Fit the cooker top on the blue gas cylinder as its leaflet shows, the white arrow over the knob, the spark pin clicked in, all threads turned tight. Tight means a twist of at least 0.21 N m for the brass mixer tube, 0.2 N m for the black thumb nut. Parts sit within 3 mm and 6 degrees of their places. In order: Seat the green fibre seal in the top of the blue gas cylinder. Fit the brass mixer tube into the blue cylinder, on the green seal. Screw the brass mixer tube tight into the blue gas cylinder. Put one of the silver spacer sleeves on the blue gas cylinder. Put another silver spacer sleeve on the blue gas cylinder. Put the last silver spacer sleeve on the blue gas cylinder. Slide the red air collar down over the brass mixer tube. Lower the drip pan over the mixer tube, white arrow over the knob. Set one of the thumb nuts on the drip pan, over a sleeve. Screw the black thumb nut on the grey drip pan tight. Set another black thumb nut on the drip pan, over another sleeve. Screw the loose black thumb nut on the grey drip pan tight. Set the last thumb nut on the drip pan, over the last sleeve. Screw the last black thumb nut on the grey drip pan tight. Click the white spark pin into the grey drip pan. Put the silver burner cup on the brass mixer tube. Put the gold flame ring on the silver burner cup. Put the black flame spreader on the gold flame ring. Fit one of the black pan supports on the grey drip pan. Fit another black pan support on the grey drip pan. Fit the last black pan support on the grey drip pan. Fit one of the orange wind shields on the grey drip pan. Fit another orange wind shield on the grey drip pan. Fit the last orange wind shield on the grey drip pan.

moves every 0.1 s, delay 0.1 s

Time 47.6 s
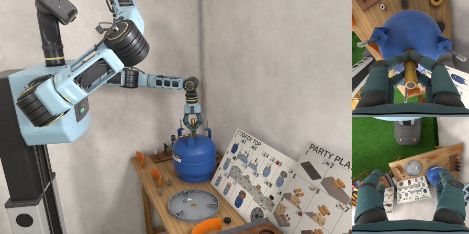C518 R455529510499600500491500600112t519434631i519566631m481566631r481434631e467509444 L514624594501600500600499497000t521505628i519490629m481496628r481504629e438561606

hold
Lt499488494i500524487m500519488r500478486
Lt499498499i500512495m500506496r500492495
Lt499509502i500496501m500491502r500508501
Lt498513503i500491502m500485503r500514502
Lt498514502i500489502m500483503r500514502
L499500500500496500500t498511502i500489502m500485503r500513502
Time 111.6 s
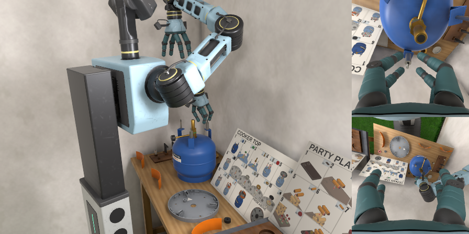C518 R499529553499600500442500581112t519434631i519566631m481566631r481434631e543509502 L526613603516598511440500580026t519521631i519479631m481479631r481521631e445565624

L466517563497495504500e460492511
L454528559497494505500
L444534550498494505500
L436536536498494504500
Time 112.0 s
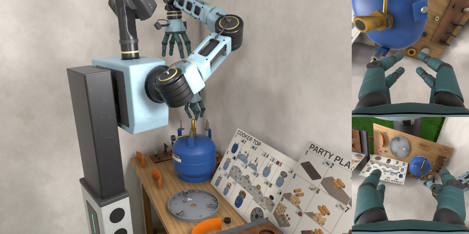C518 R499529553499600500442500581112t519434631i519566631m481566631r481434631e543509502 L514619622511599508435501576026t519521631i519479631m481479631r481521631e430562626

L433541524497494504500
L440552514497494504500
L451563509497494505500
L467572505497495504500
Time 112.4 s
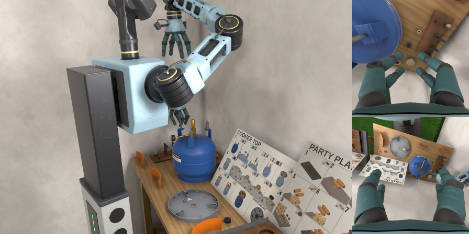C518 R498529553499600500442500581112t519434631i519566631m481566631r481434631e543509502 L495631630507600506431501572026t519521631i519479631m481479631r481521631e416561626

L479574503497495504500
L488568501497496503500
L494558499498496503500
L497543498
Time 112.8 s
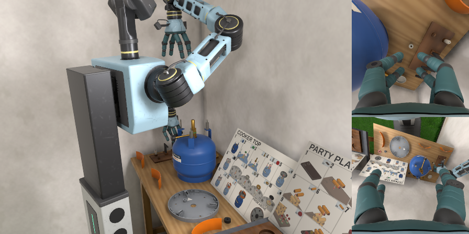C518 R499529553499600500442500581112t519434631i519566631m481566631r481434631e543509502 L486655631502600501427500568026t519521631i519479631m481479631r481521631e415568624

L499530498500498501500e514513496
L500517498
L500507499500499500500
hold
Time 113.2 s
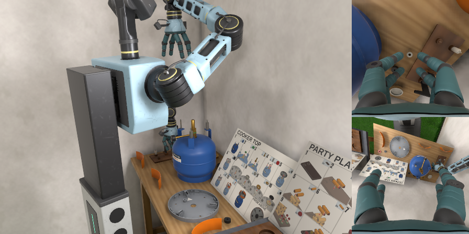C518 R499529553499600500442500581112t519434631i519566631m481566631r481434631e543509502 L485668631500600500425500566026t519521631i519479631m481479631r481521631e420573622

hold
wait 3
L498503497
L496507494
L494511492
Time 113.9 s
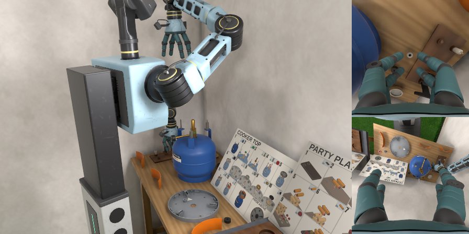C518 R499529553499600500442500581112t519434631i519566631m481566631r481434631e543509502 L485668631500600500425500566026t519521631i519479631m481479631r481521631e420573622

L493514491
L494515491
L494517492
L496516494
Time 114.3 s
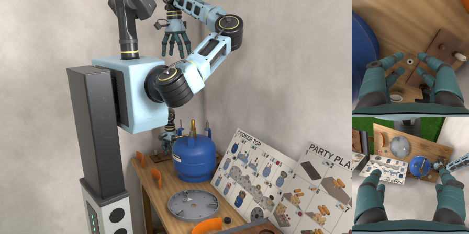C518 R499529553499600500442500581112t519434631i519566631m481566631r481434631e543509502 L483673628500600500425500566026t519521631i519479631m481479631r481521631e420575621

L498515496
L499512498
L499511499
L500508499
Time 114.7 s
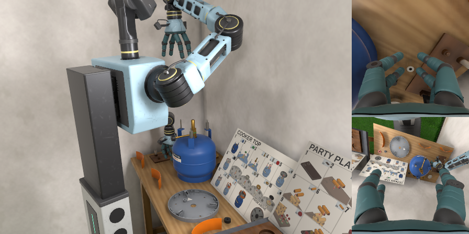C518 R499529553499600500442500581112t519434631i519566631m481566631r481434631e543509502 L482678627500600500425500566026t519521631i519479631m481479631r481521631e421578620

L500505499
L500502499
hold
hold
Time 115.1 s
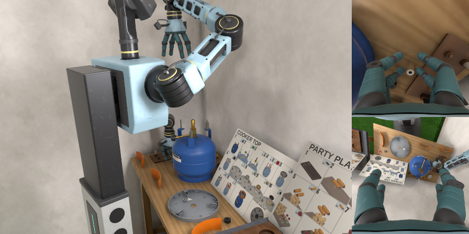C518 R499529553499600500442500581112t519434631i519566631m481566631r481434631e543509502 L482680627500600500425500566026t519521631i519479631m481479631r481521631e422578619

hold
Lm500506500r500494500
Lm500509497r500491497
Lm500509497r500491497
Lm500509497r500491497
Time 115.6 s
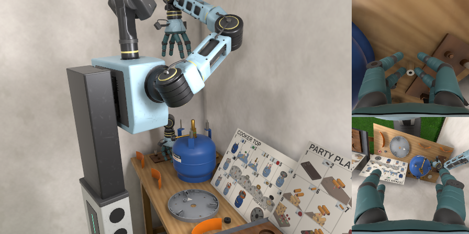C518 R499529553499600500442500581112t519434631i519566631m481566631r481434631e543509502 L482680627500600500425500566026t519521631i519479631m481485629r481515629e422578619

Lm500509496r500491496
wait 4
L499495499m500508497
L499490499
L498480501
L496469503
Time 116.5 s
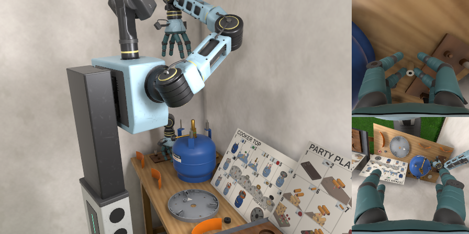C518 R499529553499600500442500581112t519434631i519566631m481566631r481434631e543509502 L482679627500600500425500566026t519521631i519479631m481486629r481514629e421578620

L495454504
L493441505
L494428504
L495420501
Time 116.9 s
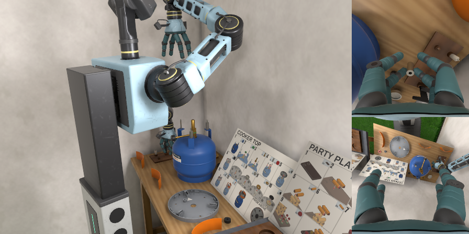C518 R499529553499600500442500581112t519434631i519566631m481566631r481434631e543509502 L481666629501600500425500566026t519521631i519479631m481486629r481514629e416571622

L500415494
L505414486499502501500
L512417475499509501500
L517421466499518501500
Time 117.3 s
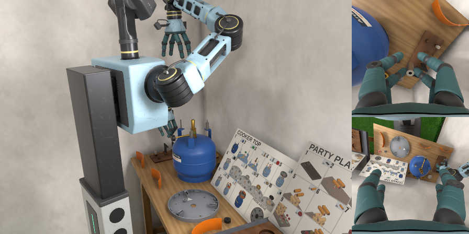C518 R498529553499600500442500581112t519434631i519566631m481566631r481434631e543509502 L480640628501600501425500566026t519521631i519479631m481486629r481514629e408560624

L522429459500526501500e519490507
L524436455500531501500e529496507
L524446457500529501500e533498507
L521456462499524500500
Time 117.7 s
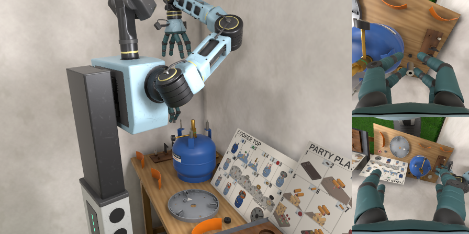C518 R499529553499600500442500581112t519434631i519566631m481566631r481434631e543509502 L488613615500600501447499585026t519521631i519479631m481486629r481514629e414556626

L516471471499517500500
L511483478499511500500
L506493486
hold
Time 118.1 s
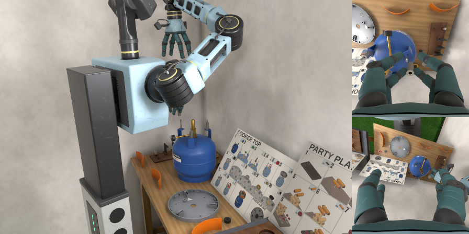C518 R499529553499600500442500581112t519434631i519566631m481566631r481434631e543509502 L494604606500600500464500593026t519521631i519479631m481486629r481514629e421556627

L501499497
hold
hold
hold
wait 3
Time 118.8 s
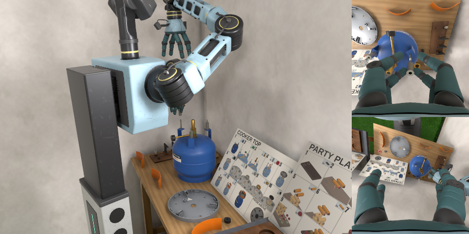C518 R499529553499600500442500581112t519434631i519566631m481566631r481434631e543509502 L494604605500600500465500594026t519521631i519479631m481486629r481514629e422556628

L500504498
L500508499
L500512499
L500512499500500501500
L500511498
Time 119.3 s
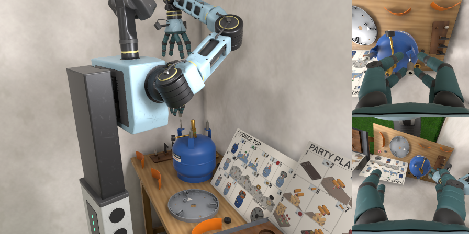C518 R499529553499600500442500581112t519434631i519566631m481566631r481434631e543509502 L494606605500600500465500594026t519521631i519479631m481486629r481514629e422558627

L500509498
L500508498
L500507499
hold
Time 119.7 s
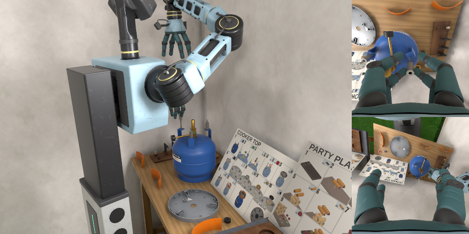C518 R499529553499600500442500581112t519434631i519566631m481566631r481434631e543509502 L495610605499600499465500594026t519521631i519479631m481486629r481514629e422559627

hold
hold
hold
L499503498
L499508498
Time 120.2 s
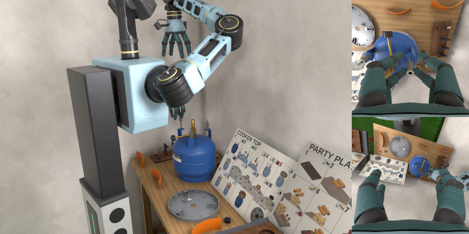C518 R499529553499600500442500581112t519434631i519566631m481566631r481434631e543509502 L495611605499600499465500594026t519521631i519479631m481486629r481514629e422559627

L499513498
L500516499
L500518499
L500520499
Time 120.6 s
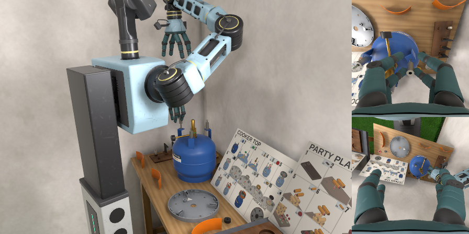C518 R499529553499600500442500581112t519434631i519566631m481566631r481434631e543509502 L495616605499600499465500594026t519521631i519479631m481486629r481514629e422560627

L499518498
L499514498
L499509498
L500505499
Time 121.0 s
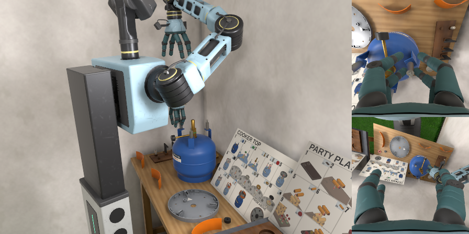C518 R499529553499600500442500581112t519434631i519566631m481566631r481434631e543509502 L495621605499600499465500594026t519521631i519479631m481486629r481514629e422562626

hold
hold
hold
Lm500496499r500504499
hold
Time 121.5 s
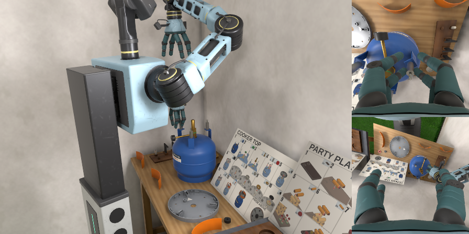C518 R499529553499600500442500581112t519434631i519566631m481566631r481434631e543509502 L495622605499600500465500594026t519521631i519479631m481486629r481514629e422562626

hold
Lm500494500r500506500
Lm500497502r500503502
Lm500499502r500500502
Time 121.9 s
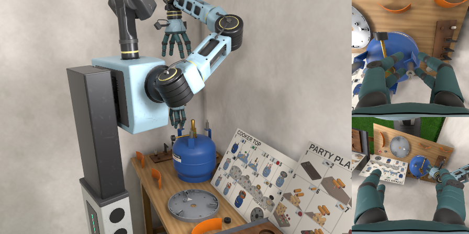C518 R499529553499600500442500581112t519434631i519566631m481566631r481434631e543509502 L495622605499600499465500594026t519521631i519479631m481481628r481519628e422562626

Lm500502501
Lm500501501r500499501
Lm500500501r500501501
Lr500501501
Lm500499501
hold
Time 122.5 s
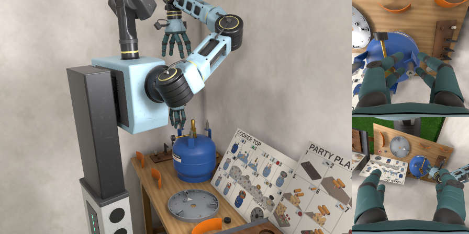C518 R499529553499600500442500581112t519434631i519566631m481566631r481434631e543509502 L495622605499600499465500594026t519521631i519479631m481480631r481520631e422562626

hold
R505510494500503500500t500512500i500488500m500488500r500512500e507499489 L499492498t500498499i500504499m500503499r500497499
R512522489500506500500e514502481 L499485498t500494498i500510497m500510497r500491497
R520537483500510500500t500511500i500489500m500489500r500511500e524511473 L500482498t500498499i500504499m500504499r500497499
R526547477500513500500t500510499i500490499m500490499r500510499e530521469 L501484498t500494498i500509497m500509497r500491497
R532557474500516500500t500511500i500490500m500490500r500510500e534530465 L501486498t500502502i500496502m500495502r500505502
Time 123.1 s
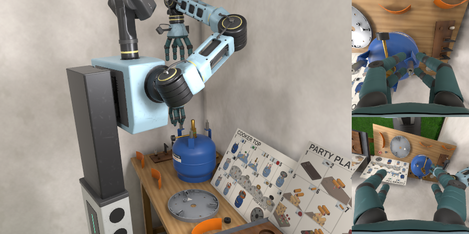C518 R503537550500600500448500585091t519447631i519554632m481554632r481446632e549511494 L494618605499600500465500594017t519518629i519485629m481486629r481515629e422561627

R535565471500518500500t500511500i500489500m500489500r500511500e534535460 L500486499i500495502
R537569470500519500500t500512500i500489500m500489500r500511500e531537455 L499483498
R536570469500519500500t500511500i500489500m500489500r500511500e526538452 L500481498
R536570468500519500500t500512500i500489500m500489500r500511500e520537451 L500480497
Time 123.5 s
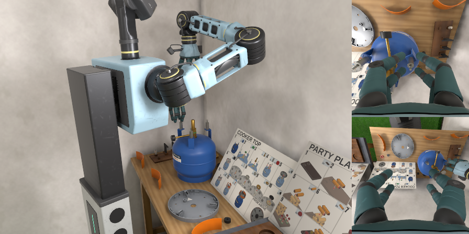C518 R515558542499600500466500594065t519461631i519542631m481542631r481458631e560523480 L495613605499600499465500594022t519519631i519481631m481482631r481519631e422559627

R536570468500519500500t500510500i500489500m500489500r500511500 L500480497
R535570467500519500500t500505500i500490500m500490500r500510500 L500480497
R533571466500520500500t500504500i500495500m500495500r500505500 L500480497
R530571464500520500500i500497499m500497499r500503499 L500480496
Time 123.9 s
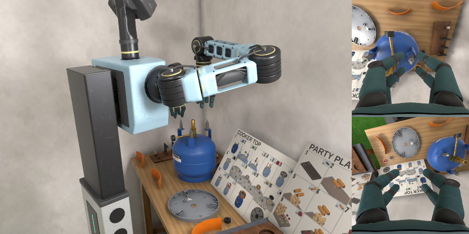C518 R526579533499600500485499599044t519471631i519531632m481531632r481469632e565533468 L495607605499600500465500594023t519519631i519481631m481481631r481519631e422558627

R527571462500520499500t500508499i500490498m500490498r500510498 L500480496
R524571460500519499500t500501500i500498500m500498500r500502500 L500480495
R521571459500519499500t500499500 L500480495
R519571457500519499500 L501480495
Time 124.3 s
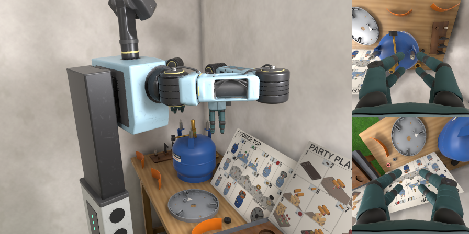C518 R537606520499600501510500599033t519476631i519525631m481525631r481475631e563547446 L495600603499600500465500594023t519519631i519481631m481481631r481519631e424556628

R517570456499519499500r500498500 L501481495
R515570454500519499500i500501500m500501500 L501481495
R513570454500519500500 L501481495
R512570453500520500500 L500481494
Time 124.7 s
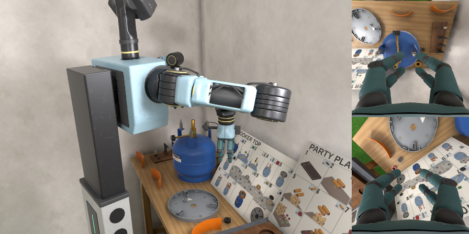C518 R543626508499600500529500596037t519473631i519527631m481527631r481473631e559553436 L496594602499600500465500594023t519519631i519481631m481481631r481519631e426555628

R512570453500520500500 L500480494
R512568454500519499500 L500481494
R511565456500518499500 L500482495e507492501
R509558462500515499500 L501485495e506491501
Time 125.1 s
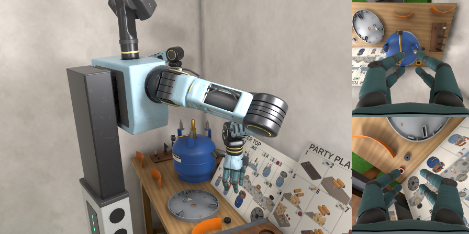C518 R548653491499600500552500585038t519473631i519527631m481527631r481473631e552558426 L496587600499600500465500594023t519519631i519481631m481481631r481519631e429553628

R507549469500513499500 L500488496e504490501
R505537479500510499500 L500493496e503492501
R503527487500507499500 L500498497e501493501
R501515494500504500500
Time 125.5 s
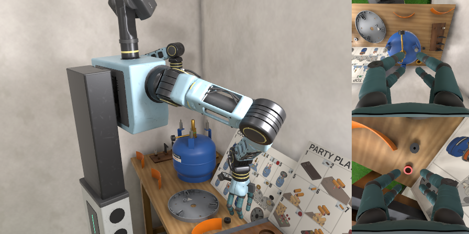C518 R551669481500600500564500577038t519473631i519527631m481527631r481473631e551562426 L497584599499600500465500594023t519519631i519481631m481481631r481519631e430550629

L499500499
hold
hold
hold
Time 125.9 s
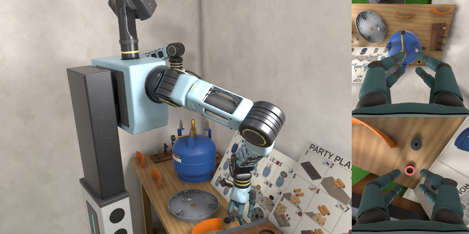C518 R551672480500600500566500575038t519473631i519527631m481527631r481473631e552562426 L497584598499600500465500594023t519519631i519481631m481481631r481519631e430550629

hold
hold
hold
L499500500
L498500501
R498499500
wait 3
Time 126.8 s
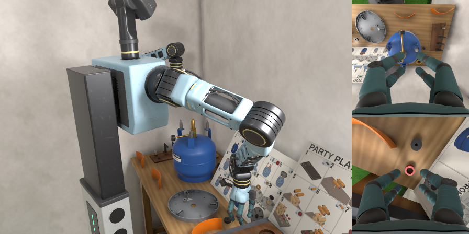C518 R551671480500600500566500575038t519473631i519527631m481527631r481473631e552562426 L497584599499600499465500594023t519519631i519481631m481481631r481519631e430550629

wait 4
R497504501
R495508503
R492513505
R490516507
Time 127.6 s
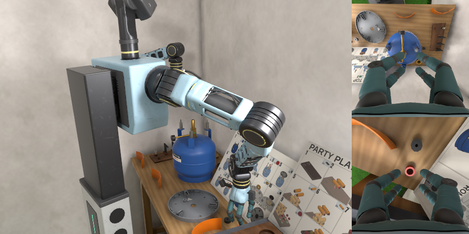C518 R550673481500600500566500575038t519473631i519527631m481527631r481473631e552564428 L497584599499600500465500594023t519519631i519481631m481481631r481519631e430550629

R491519507
R491520507
R494519504
R496516502
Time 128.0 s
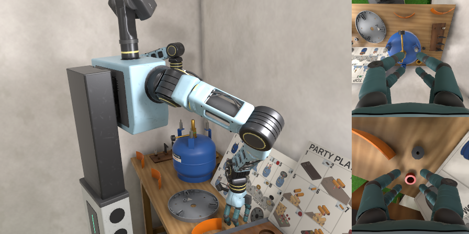C518 R548678483500600500566500575038t519473631i519527631m481527631r481473631e553567431 L497584599499600500465500594023t519519631i519481631m481481631r481519631e430550629

R498513500e503506509
R499510500
hold
hold
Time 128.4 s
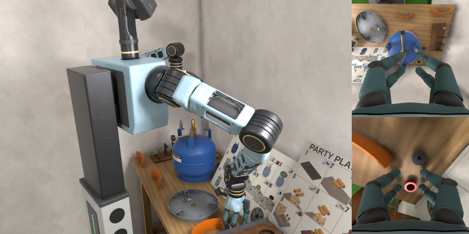C518 R547684483500600500566500575038t519473631i519527631m481527631r481473631e553570435 L497584599499600500465500594023t519519631i519481631m481481631r481519631e430550629

hold
R499500499
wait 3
Rm500494500r500506500
Rm500492499r500507499
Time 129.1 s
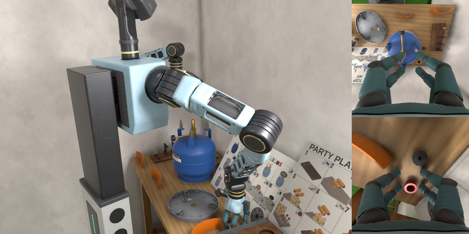C518 R547684483500600500566500575038t519473631i519527631m481527631r481473631e553570435 L497584599499600500465500594023t519519631i519481631m481481631r481519631e430550629

Rm500491498r500509498
Rm500491498r500509498
Rm500491497r500509497
Rm500491497r500509497
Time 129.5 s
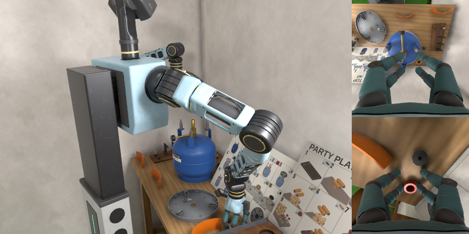C518 R547684483500600500566500575038t519473631i519527631m481521630r481479630e553570435 L497584599499600500465500594023t519519631i519481631m481481631r481519631e430550629

hold
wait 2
R499496500
R499490500
R500481503500501499500
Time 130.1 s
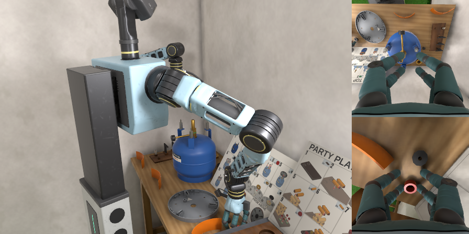C518 R547684483500600500566500575038t519473631i519527631m481520630r481480630e553570434 L497584599499600499465500594023t519519631i519481631m481481631r481519631e430550629

R500471507500502499500
R500461518
R500453529500503500500
R499448543500503500500
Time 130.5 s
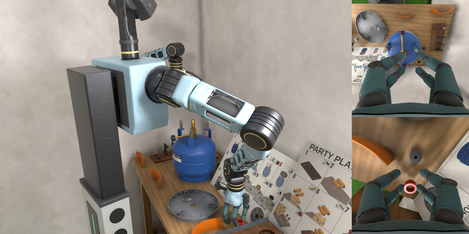C518 R547674487501600500567499574038t519473631i519527631m481520630r481480630e554566432 L497584599499600500465500594023t519519631i519481631m481481631r481519631e430550629

R499446554500504500500
R499448562500504500500
R499450567500504500500
R498452570500504501500
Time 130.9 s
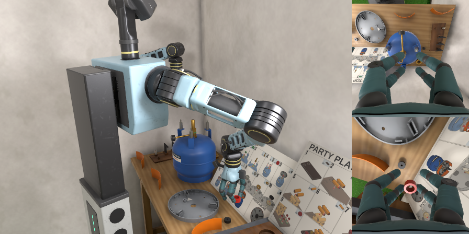C518 R546659501501600500570499571038t519473631i519527631m481520630r481480630e557564437 L497584599499600500465500594023t519519631i519481631m481481631r481519631e430550629

R498453570500504500500e518496557
R498454571500504500500
R499455571500504500500
R499455570500504500500
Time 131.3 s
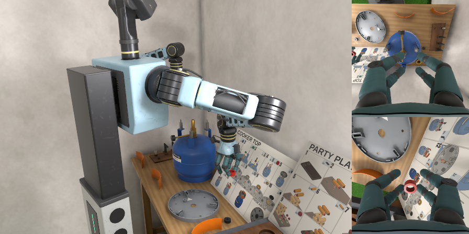C518 R546642528501600500574500568038t519473631i519527631m481520630r481480630e563563460 L497584599499600500465500594023t519519631i519481631m481481631r481519631e430550629

R499455570
R498454570501503500500
R498454570501504500500
R498454570501504500500
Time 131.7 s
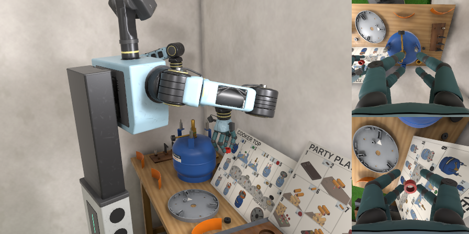C518 R545629548500600499576500565038t519473631i519527631m481520630r481480630e563560475 L497584599499600500465500594023t519519631i519481631m481481631r481519631e430550629

R499455570501504500500
R499456568501504500500
R499458564501504499500
R499463556501503499500
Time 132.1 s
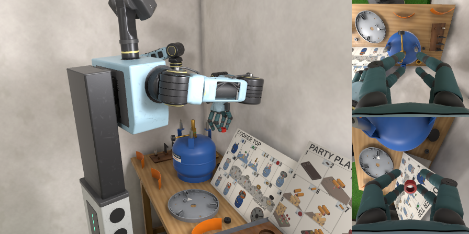C518 R544612575499600499579501561038t519473631i519527631m481520630r481480630e554553502 L496584599499600500465500594023t519519631i519481631m481481631r481519631e429550629

R499471547501503499500
R500482535
R501492523
R501498512
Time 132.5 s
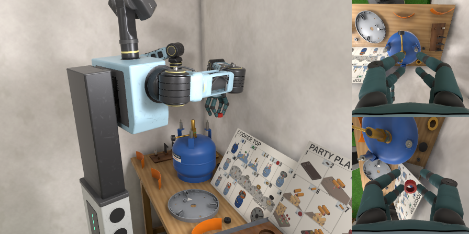C518 R543604589499600499581501559038t519473631i519527631m481520630r481480630e546549513 L496584599499600499465500594023t519519631i519481631m481481631r481519631e429550629

hold
hold
hold
hold
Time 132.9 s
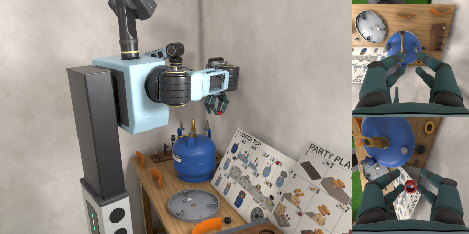C518 R543603593500600500581500558038t519473631i519527631m481520630r481480630e542548516 L496584599499600499465500594023t519519631i519481631m481481631r481519631e430550629

hold
hold
R500500497
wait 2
R500499497
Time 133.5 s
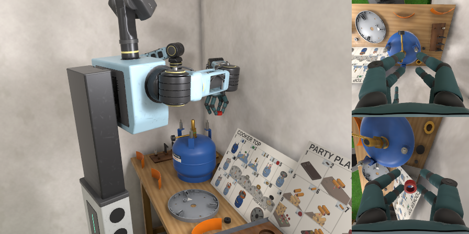C518 R543604593500600500581500558038t519473631i519527631m481520630r481480630e543548516 L496584599499600499465500594023t519519631i519481631m481481631r481519631e429550629

hold
R500499498
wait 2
B499500501
B499499503
